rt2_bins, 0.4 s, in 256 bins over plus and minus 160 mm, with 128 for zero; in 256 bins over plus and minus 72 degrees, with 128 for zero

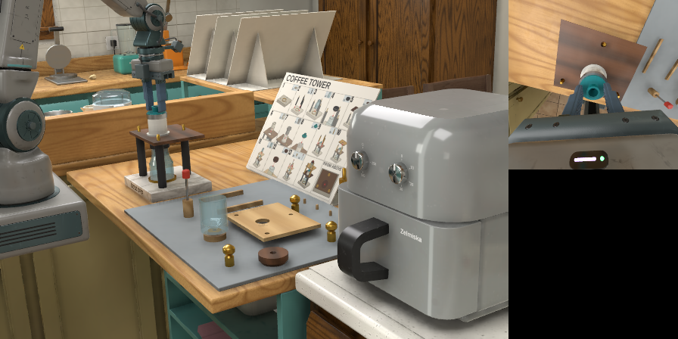R 444 152 1115, 1 0 -100, 37 -93 0, 35. Base. Camera -154 -1482 1422, 46 85 -27, 87 -48 -5

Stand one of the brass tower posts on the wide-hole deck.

0 128 126 143 128 128 128 175 128 128 128
